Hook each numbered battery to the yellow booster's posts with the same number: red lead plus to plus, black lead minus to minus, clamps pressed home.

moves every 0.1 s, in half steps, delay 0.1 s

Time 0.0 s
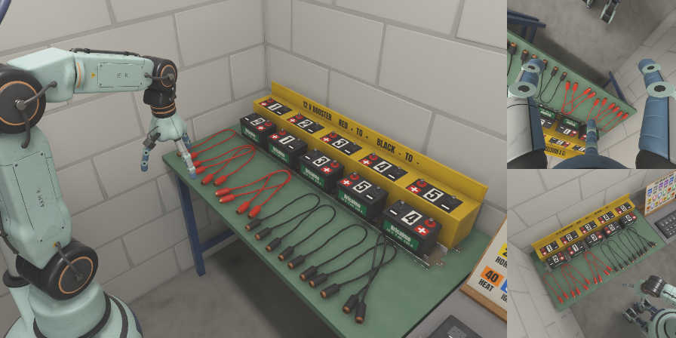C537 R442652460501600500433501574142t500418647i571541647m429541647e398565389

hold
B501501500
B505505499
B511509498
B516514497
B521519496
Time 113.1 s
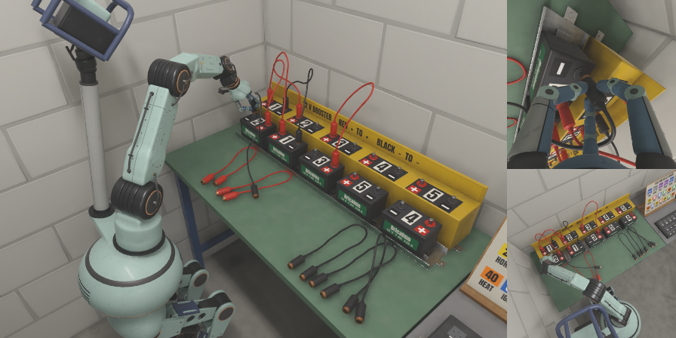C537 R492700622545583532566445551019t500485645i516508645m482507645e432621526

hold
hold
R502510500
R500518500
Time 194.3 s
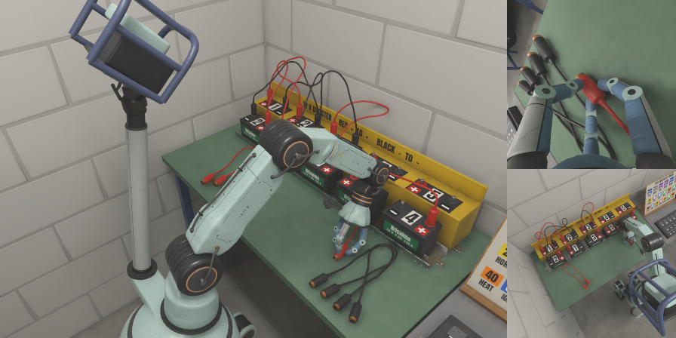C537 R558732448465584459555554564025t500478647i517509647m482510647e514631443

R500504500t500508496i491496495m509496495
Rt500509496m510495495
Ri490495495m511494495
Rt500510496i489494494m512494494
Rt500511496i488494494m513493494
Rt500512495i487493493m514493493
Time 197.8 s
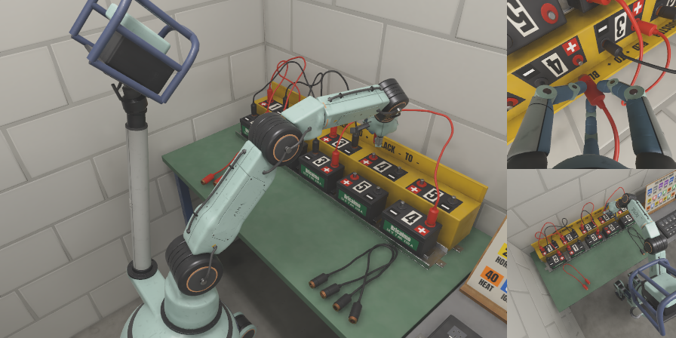C537 R595679519514582556520443579020t500483644i516509645m483509645e510628443

R501540512
R498516504t500515492i474490484m527489483
hold
R500502500
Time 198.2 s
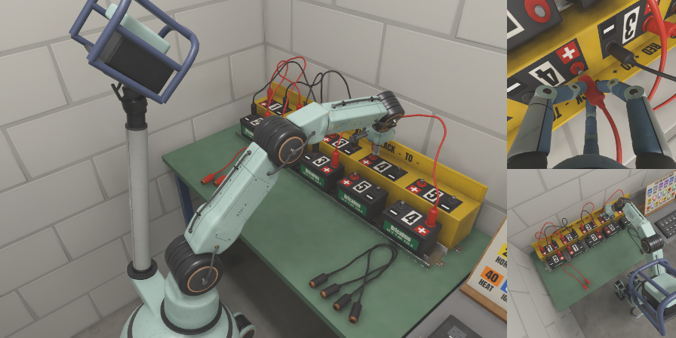C537 R596686521515582556520442579020t500483644i515509645m483509645e511629444

hold
hold
hold
R502506504498500502500
R503512508493500505500
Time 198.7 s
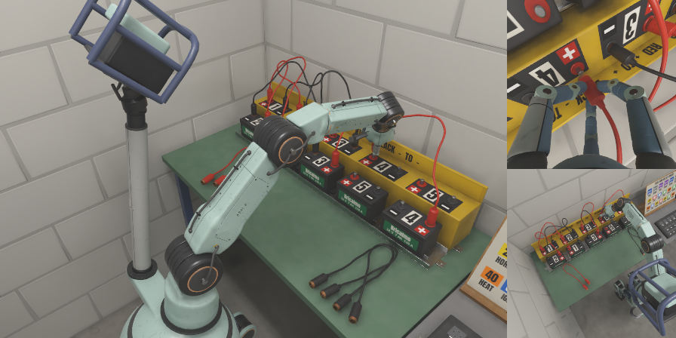C537 R596686521514582556520442579020t500483644i515509645m483509645e511630444

R503516508m528489483
R502518504
R500516500
R500514498
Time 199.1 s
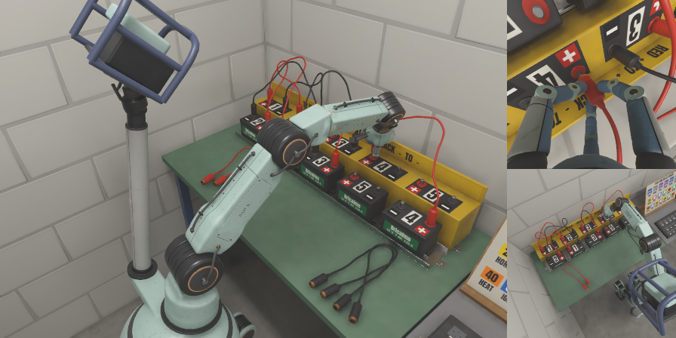C537 R596690522513583554522445581020t500483644i515509645m483509645e513632446

hold
Rt500514493m528489482
R500502500
hold
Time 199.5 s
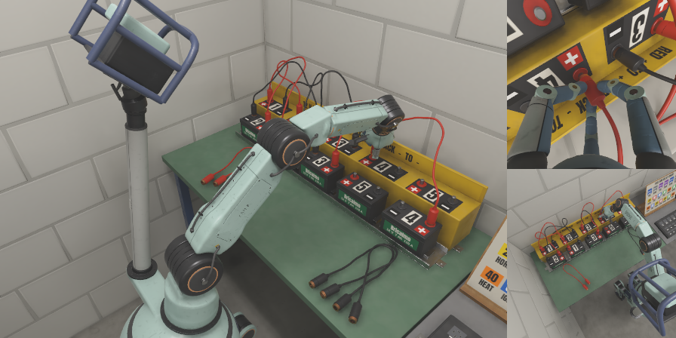C537 R596691522513583554522445581020t500484644i515510645m483510645e513632446

R500504500
R500510500
R502516500
R502522500
